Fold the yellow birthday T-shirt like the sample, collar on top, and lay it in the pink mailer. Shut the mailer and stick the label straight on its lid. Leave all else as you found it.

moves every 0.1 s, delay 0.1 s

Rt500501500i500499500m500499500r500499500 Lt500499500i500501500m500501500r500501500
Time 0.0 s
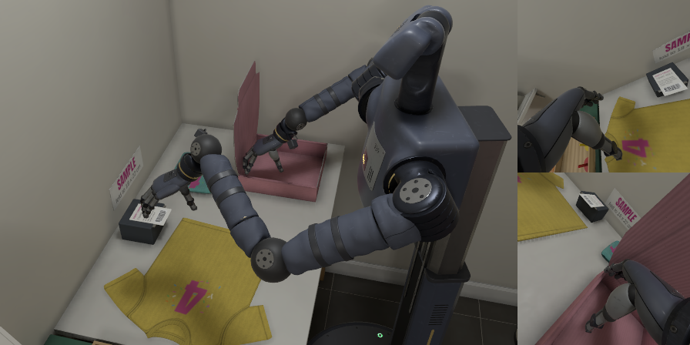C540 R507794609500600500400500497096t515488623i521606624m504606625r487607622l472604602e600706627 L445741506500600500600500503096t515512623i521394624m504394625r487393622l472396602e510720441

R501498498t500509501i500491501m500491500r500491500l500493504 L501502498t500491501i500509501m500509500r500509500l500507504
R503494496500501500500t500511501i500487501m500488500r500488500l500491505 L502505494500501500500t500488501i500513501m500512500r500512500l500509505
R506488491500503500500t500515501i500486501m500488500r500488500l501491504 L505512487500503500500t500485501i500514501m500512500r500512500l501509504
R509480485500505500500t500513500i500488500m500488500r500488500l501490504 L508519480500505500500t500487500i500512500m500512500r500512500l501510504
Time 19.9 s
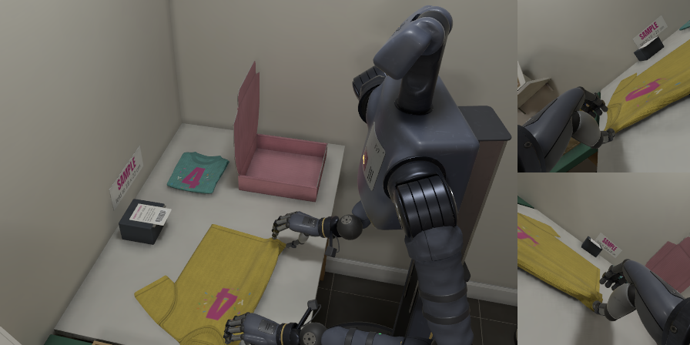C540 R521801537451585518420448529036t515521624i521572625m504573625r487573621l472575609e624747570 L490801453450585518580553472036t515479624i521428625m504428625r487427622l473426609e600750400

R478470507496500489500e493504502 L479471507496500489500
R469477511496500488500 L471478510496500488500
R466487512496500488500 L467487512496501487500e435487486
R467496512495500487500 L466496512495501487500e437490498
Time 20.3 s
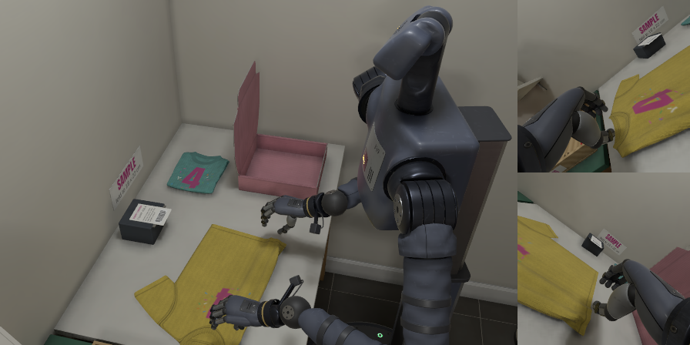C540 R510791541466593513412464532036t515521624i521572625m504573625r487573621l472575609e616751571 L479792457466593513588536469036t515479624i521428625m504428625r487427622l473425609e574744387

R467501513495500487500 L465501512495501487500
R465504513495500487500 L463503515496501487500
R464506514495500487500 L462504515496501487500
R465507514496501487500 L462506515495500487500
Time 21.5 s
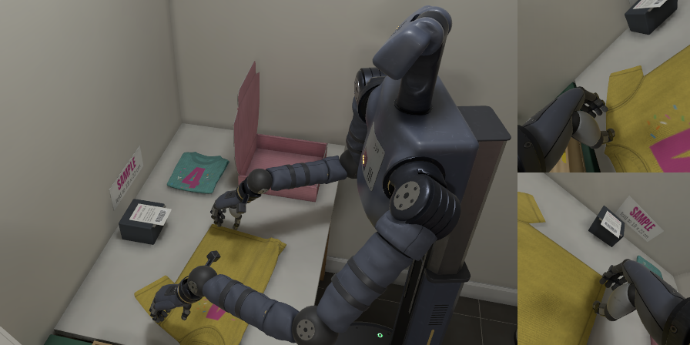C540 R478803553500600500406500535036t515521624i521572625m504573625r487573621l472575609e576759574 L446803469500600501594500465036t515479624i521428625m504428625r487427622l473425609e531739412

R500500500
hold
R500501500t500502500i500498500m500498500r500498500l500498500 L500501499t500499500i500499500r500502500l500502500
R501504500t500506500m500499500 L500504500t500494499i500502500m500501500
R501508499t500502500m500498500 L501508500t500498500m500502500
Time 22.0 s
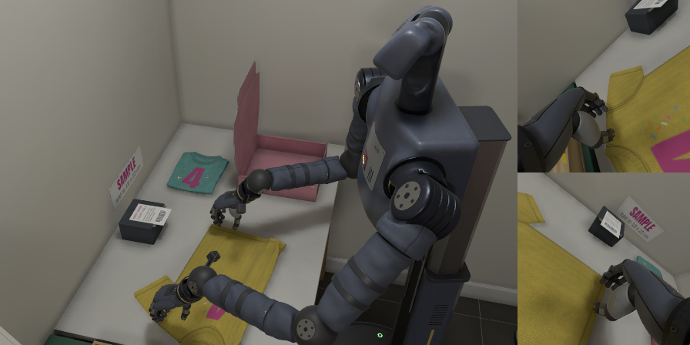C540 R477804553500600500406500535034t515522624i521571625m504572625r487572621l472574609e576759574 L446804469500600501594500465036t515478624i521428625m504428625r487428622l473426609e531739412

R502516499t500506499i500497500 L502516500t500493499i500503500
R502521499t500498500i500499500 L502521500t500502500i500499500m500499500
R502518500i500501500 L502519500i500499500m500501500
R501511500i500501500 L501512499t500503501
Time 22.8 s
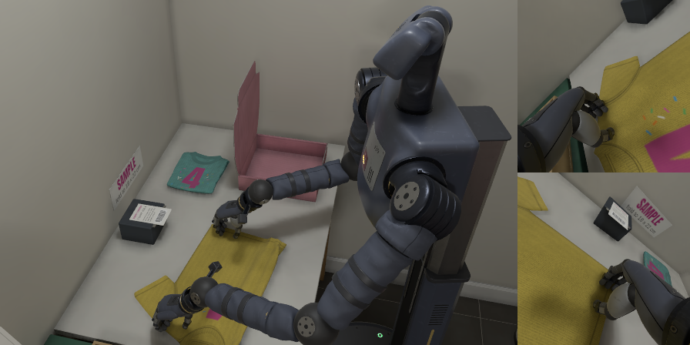C540 R478813553500600500406500535032t515524624i521570625m504570625r487571621l472573609e577760572 L447813469500600501594500465032t515477624i521430625m504430625r487429622l473427609e532741416

hold
R500501500 L500501500
R500503500
R500504500 L501502500
R501504500
R501505500 L500503500
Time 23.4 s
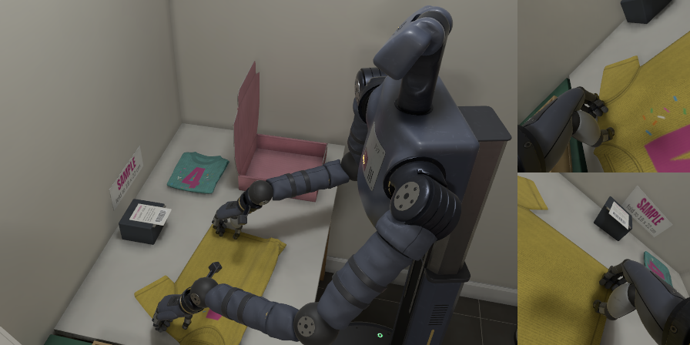C540 R478814553500600500406500535032t515523624i521570625m504570625r487571621l472573609e577760572 L447814469500600501594500465032t515476624i521430625m504430625r487429622l473427609e532742416

R501506500i500501500 L499504500
L499504500
L500505500
Rm499500501
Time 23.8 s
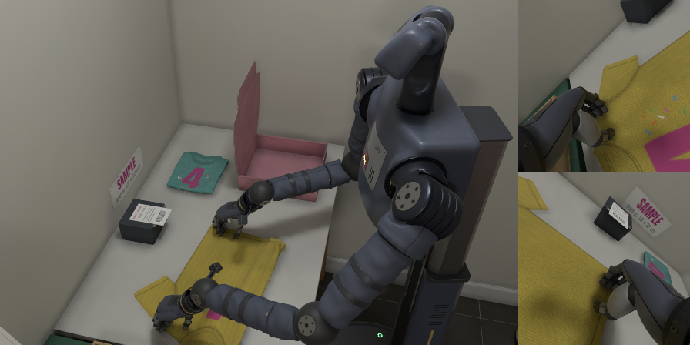C540 R478814553499600500406499535032t515524624i521570625m504570625r487571621l472573609e577760572 L447814469500600501594501465032t515477624i521430625m504430625r487429622l473427609e532741416

Rt500500501i501501501 Li501499501
R500505501
Rm500501501 Lm500499501
Rt501499500
Rt501506500i500494500m500495500r500496500l500495500 Lt500495500i500506500m500504500r500505500l500505500
Rt500506500 Lm500505500
Ri500493500m500494500r500496500l501495500 L500504500t500495500i500507500m500505500r500506500l500505500
R501505500t500506500i500493500m500495500r500496500l501495500 Lt500495500i500507500m500505500r500506500l500505500
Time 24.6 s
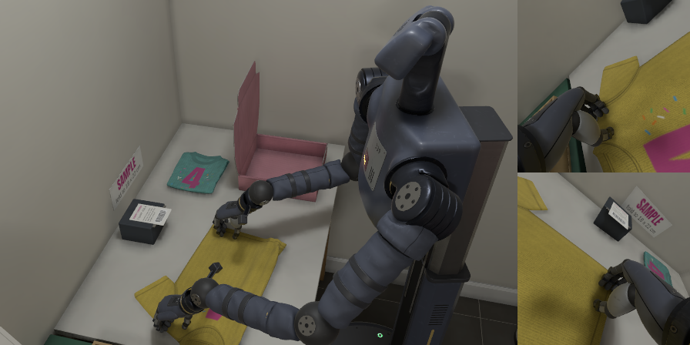C540 R478814553499600500406500535024t515527625i521565626m504566625r487568621l472568609e577760572 L446814469499600501594501465024t514474624i521435626m504434625r487433622l472432609e532742416

Rt500506500i500493500m500495500r500496500l500495500 L500505499t501495500i500506500m500505500r500506500l500505500
Rt500506500i500493500m500495500r500496500l500495500 Lt501495500i500507500m500505500r500506500l500505500
Rt500507499i500493499m500495500r500496500l500495500 L501505499t500495500i500507499m500505500r500506500l500506500
R501504501t500507499i500493499m500495500r500496500l500495500 Lt500495500i500507499m500505500r500506500l500506500
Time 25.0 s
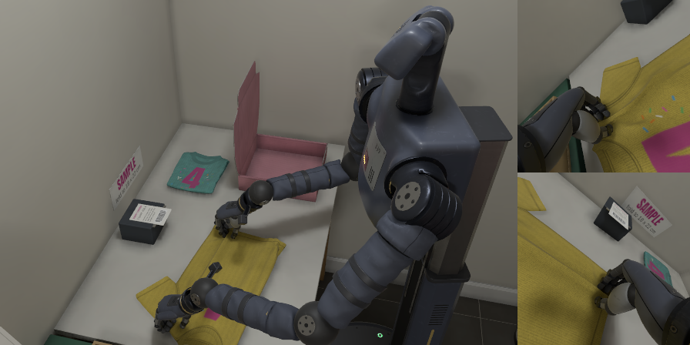C540 R478814553499600500406500535011t515532625i521557626m504559625r487563621l472562609e577760572 L446814469499600501594501465013t515469625i521443626m504440625r487441622l472438609e532742417

Rt500506499i500493499m500495500r500496500l500495500 L501505499499500499500t500495500i500506500m500505500r500506500l500506500
R500505501t500505500m500495500r500496500l500495500 Lt500494500i500505500m500505500r500506500l500506500
Rt500505500i500494499m500495500r500496500l500495500 Lt500493499i500506498m500505500r500506500l500506500
Rt500501500i500495499m500495500r500495500l500495500 Lt500492499m500505500r500506499l500506500
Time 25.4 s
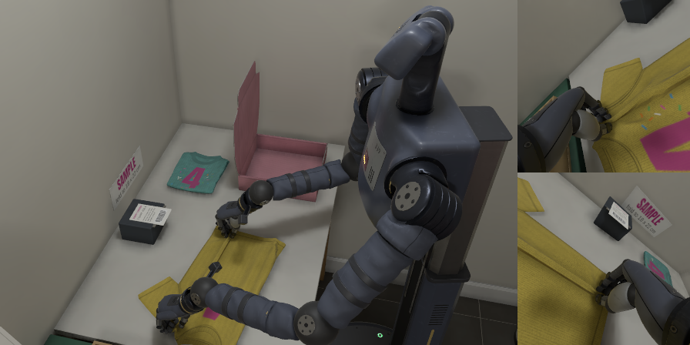C540 R478814553499600500406500535002t515536625i521552626m504553625r487558621l472556609e577760572 L447814469500600501594501465003t514465625i521449626m504446625r487448622l472445610e532741417

Rm500494500r500495500l500495500 L500504499t501497499m500505500l501505500
Rt501509498m500498499r500492500l500495500 Li499500500m500506500
R501505500t503526491i498488495m501495497r500493500 Lt502484495i499506498m500503498r500501500
Rt505540481i497481491m501492495 Lt504468487i498514494m500506496
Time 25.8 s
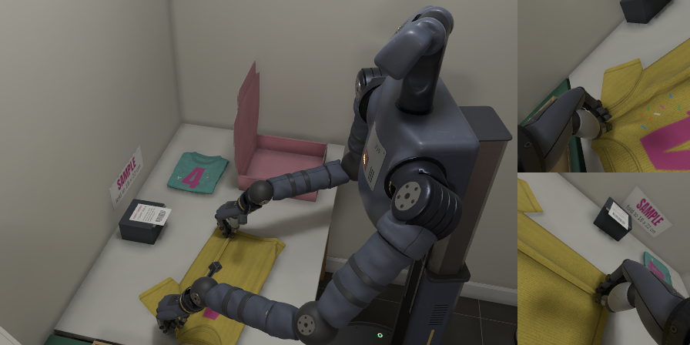C540 R478814553500600500406500535000t515535625i522550626m504550626r487550622l472550609e577760572 L446814469500600500594500465001t514466625i521449625m504451626r487453621l473451610e532741417

Rt506545474i497476487m501489493 Lt506456476i497522489m501509493
Rm501488493 L500505499t507456475i497522488
Rt507543475
L501504499
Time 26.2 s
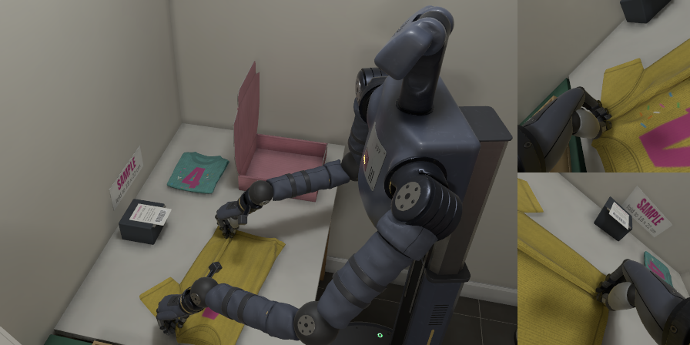C540 R478814552500600500406500535000t513539624i521550625m502551625r487547621l472549609e577760572 L447814469500600500594500465000t515462625i522449626m506449625r487453621l473451610e532742417

Lt506458476
Lm499512494
R501505502
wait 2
R501503502 L500502499t506457476i497524488
R502500502 L501499498
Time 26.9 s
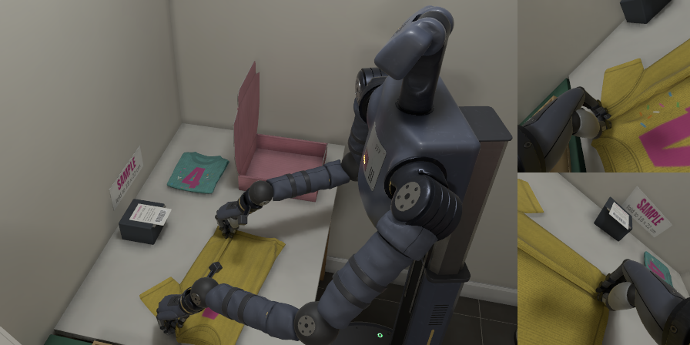C540 R478814553500600500406500535000t513540624i521550625m501551625r487547621l472549609e577760572 L447814469500600500594500465000t515462625i521448626m507448625r487453621l473451610e532742416

R503494501 L503493497
R505488500501500499500t508542476 L505487497m498513493
R507483500500500498500 L507483497499500499500
R509481499 L508481496
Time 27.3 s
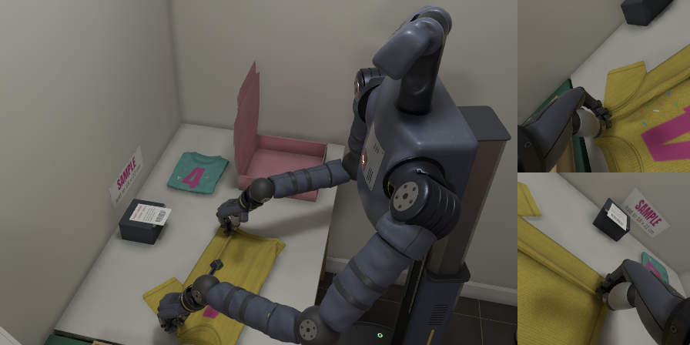C540 R480809553501600500406501535000t513540624i521550625m501551625r487547621l472549609e579760573 L449809468501600500594499465000t515461625i522447626m506448626r487453621l473451610e533741412

R510482498499500498500 L509481496499500498500i496525487
R511483497499500497500 L511483495499500497500
R512483497499500497500 L512484495499500497500
R513484496 L513484495499500497500
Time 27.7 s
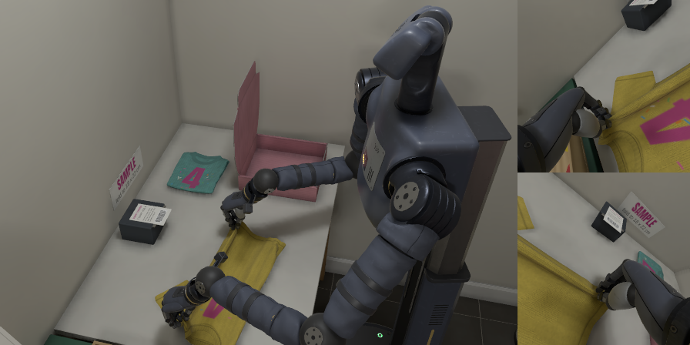C540 R485801551505600498406505535000t513540624i521550625m501551625r487547621l472549609e581759574 L453801466504600498594496465000t515461625i522447626m506448626r487453621l473451610e535740407

R514485495500500498500 L514485494499500497500
R514486494500500497500 L515486495
R513489494499500497500 L514489495499500498500
R512491494499500498500 L512491495499500498500
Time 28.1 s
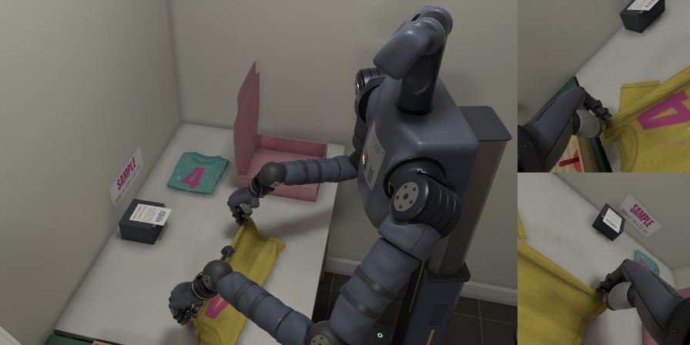C540 R491795549508600498407508535000t513540624i521550625m501551625r487547621l472549609e584759573 L460795464507600497593493465000t515461625i522447626m506448626r487453621l473451610e538739401

R509494496 L508494497
R505496498500500499500 L505496499500500499500
R502499499 L502498499
hold
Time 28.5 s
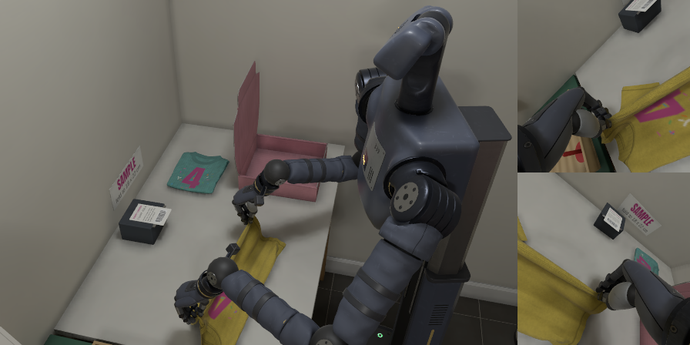C540 R494793548509600497407509535000t513540624i521550625m501551626r487547621l472549609e585759573 L462793463508600497593491465000t515461625i522447626m506448626r487453621l473451610e539738400

R500500500
hold
hold
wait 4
R502498499 L502499499
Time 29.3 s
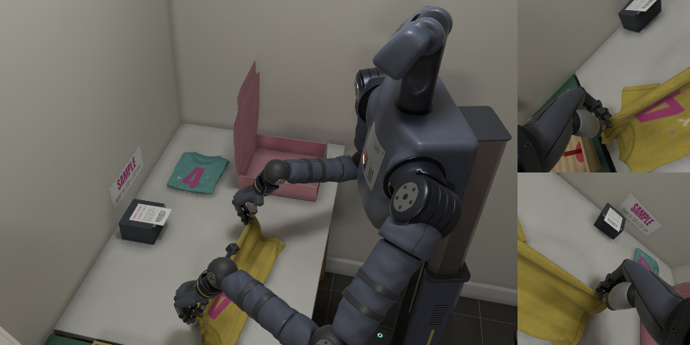C540 R494793548509600497407510535000t513540624i521550625m501551626r487547621l472549609e585759573 L462793463508600497593491465000t515461625i522447626m506448626r487453621l473451610e538738400

R504496499 L504497499500500499500
R507493497499500499500 L507493497499500498500
R511491496499500498500 L510490496
R513488495499500497500e503499502 L513488495499500498500
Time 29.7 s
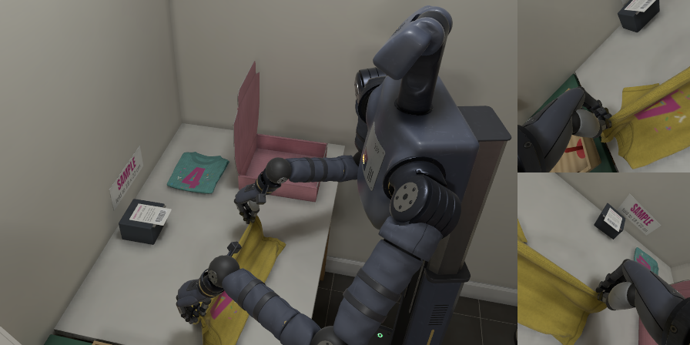C540 R497790546510599496407511535000t513540624i521550625m501551626r487547621l472549609e586759573 L465790462510599496593489465000t515461625i522447626m506448626r487453621l473451610e539737397

R515486495499500497500 L515486495499500497500
R515485495499500497500 L515485495499500497500m499513493
R515486494499500497500 L515486494499500497500
R515486494499500497500 L515486495499500497500
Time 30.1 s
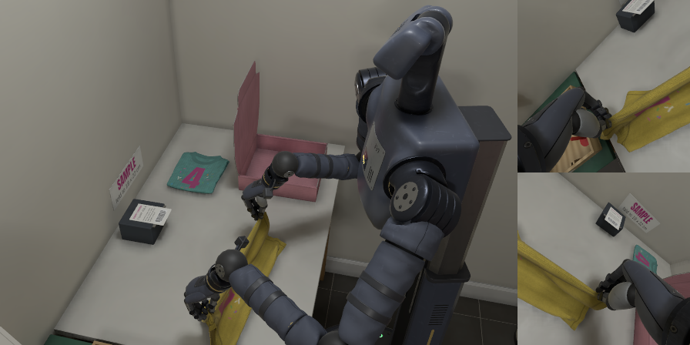C540 R504784544515599495407515535000t513541624i521550625m501551626r487547621l472549609e587759572 L472784460514599495593485466000t515460625i522447626m505449625r487453621l473451610e541735393

R515485494499500497500 L515486494499500497500i496526487e501491489
R515485494499500497500 L515486495499501497500
R515486495499500497500 L514485494499500497500
R514486495499500497500 L515485495499500497500
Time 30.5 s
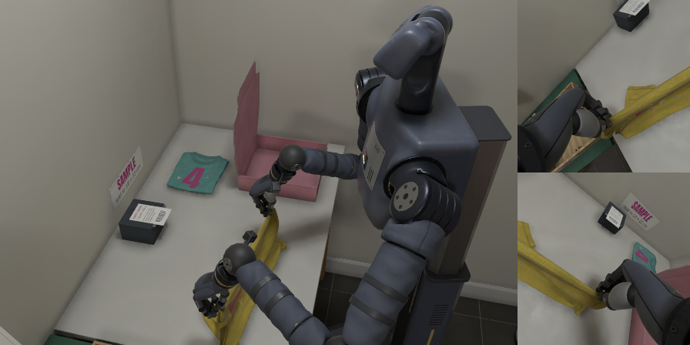C540 R510778541519598493408520535000t513541624i521550625m501551626r487547621l472549609e588759571 L479778457518598493592481466000t515460625i522447626m505449625r487453621l473451610e542732389

R514486494499500498500 L514486495499500497500
R513487494499500498500 L513487495499500497500
R512489496499500497500 L511489495499500497500
R508492497 L508493497
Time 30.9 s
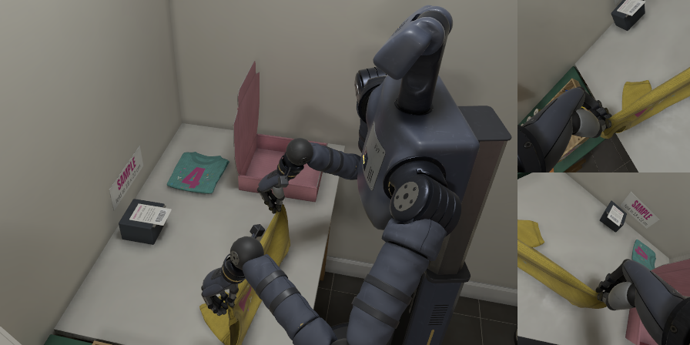C540 R516772539522597492409523534000t512541624i521550625m501551626r487547621l472549609e589760569 L485772455522597492591477466000t515460625i522447626m505449625r487453621l473451610e543729385

R504495498 L505496499
hold
R501499500 L501499500
hold
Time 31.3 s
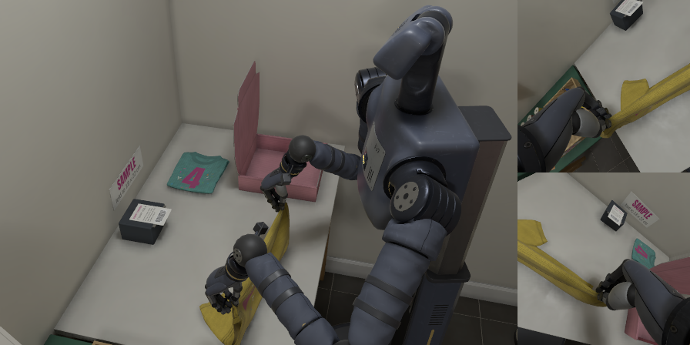C540 R517771538522597492409524534000t512541624i521550625m501551626r487547621l472549609e588760568 L486771454522597492591476466000t515460625i522447626m505449625r487453621l473451610e544729385

hold
hold
hold
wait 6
R499501501499500499500 L498501500499500499500
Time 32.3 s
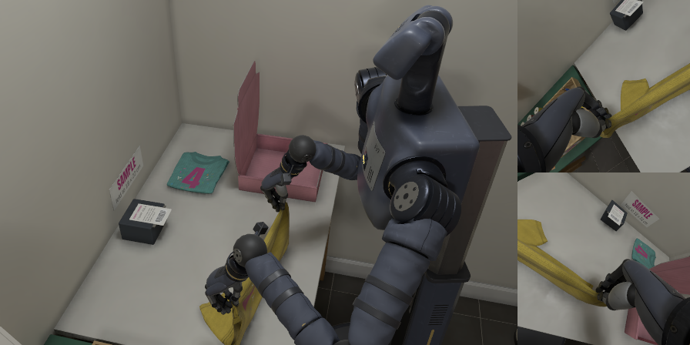C540 R517771538522597492409524534000t512541624i521550625m501551626r487547621l472549609e588760568 L486771454522597492591476466000t515460625i522447626m505449625r487453621l473451610e544729385

R497502501499500498500 L496502501499500498500
R495504502499500497500 L493504503499500497500
R493506503498500496500 L489506504499500496500
R490508504498500495500 L487508505498500495500
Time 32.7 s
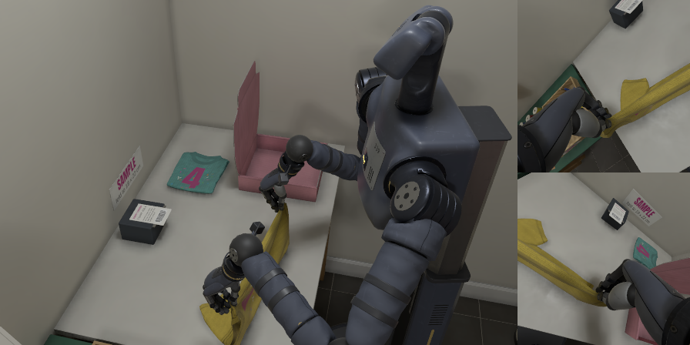C540 R516772539526596490410528534000t512541624i521550626m501551626r487547621l472549609e586760568 L484772455526596490590472466000t515460625i522447626m505449625r487453621l473451610e540730388

R489510504498500494500 L486510506497500494500
R488512505498500494500 L485511506498501494500
R487513505498500495500 L485512505498500495500
R486513505498500496500e486498510 L486513505498500496500
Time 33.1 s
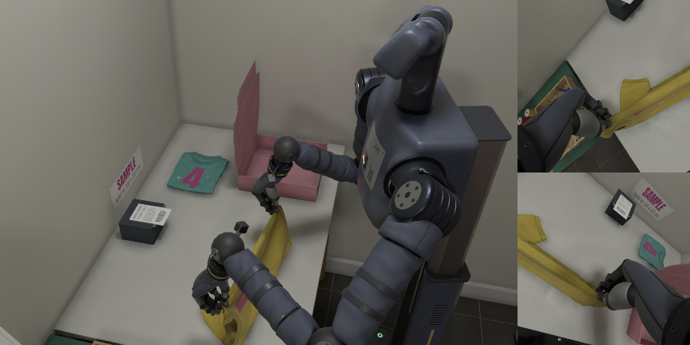C540 R511777541534593487413537533000t512541624i521550626m501551626r487547621l472549609e581761567 L478777457534593487587463467000t515460625i522447626m505449625r487453621l473451610e534731395

R487513505498500496500e485497516 L488514505498500496500
R488514506499500496500e487498511 L488514505498500496500
R488515505499500496500e490499503 L488514505499500496500
R488515504499500496500 L489515504499500497500
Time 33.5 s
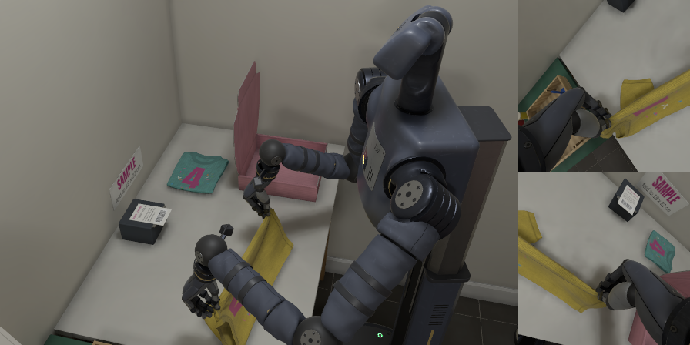C540 R506783543540590485415543532000t512541624i521550626m501551626r487547621l472549609e575760571 L472783460541590484584457468000t515460625i522447626m505449625r487453621l473451610e529731402

R489516504499500497500 L489516503499500498500
R489516504499500498500 L489516503499500498500
R490516504499500498500 L489516504499500497500
R490516504499500498500 L489516504499500498500
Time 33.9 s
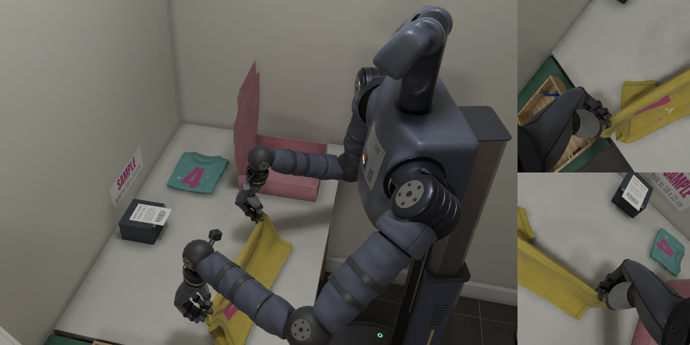C540 R501790544545588483418548531000t512541624i521550626m501551626r487547621l472549609e572760571 L468790461545588483582452469000t515460625i522447626m505449625r487453621l473451610e525732409

R489516504499500498500 L489516504499500498500
R489515504 L489515504
R489514504 L489514504m500513493
R488514505 L488514504
